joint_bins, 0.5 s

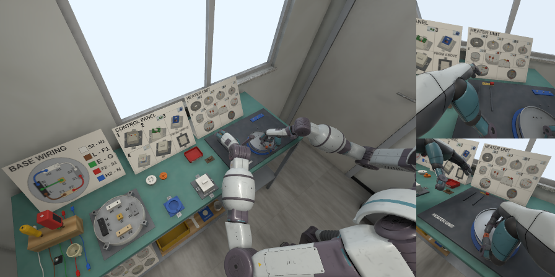R joints 29 32 -32 115 36 -69 37, 600 -64 53, -9 34 -93, 98 21 -2, 5, tips 24 39 133, 27 72 136, 9 56 78. L joints 38 41 -36 110 36 -54 72, 711 123 129, 16 -62 -77, -97 -25 0, 119, tips 21 41 132, 30 -157 133, 6 -158 134. Torso joints 553. Base. Camera 242 690 1034, 49 -39 -78, -58 -81 3

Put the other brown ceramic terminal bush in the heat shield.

128 128 128 128 128 128 128 22 128 124 128 128 130 128 128 128 128 128 128 128 128 128 128 128 254 128 128 128 128 128 128 128 128 128 128 128 128 128
